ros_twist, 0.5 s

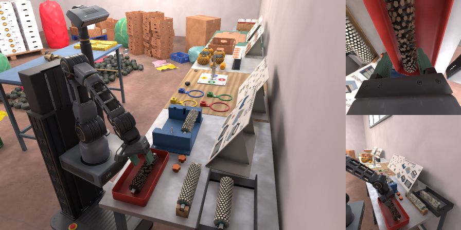R 403 -44 81, 35 8 -93, -91 -20 -36, 60. Base. Camera 906 -654 757, -44 74 -51, 87 50 -1

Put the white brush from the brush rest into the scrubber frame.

twist: {linear: {x: 0.165, y: 0.016, z: 0.045}, angular: {x: 0.09, y: -0.37, z: 0.02}}
gripper: {position: 0.060}
cmd_vel: {linear: {x: 0.000, y: 0.000}, angular: {z: 0.000}}
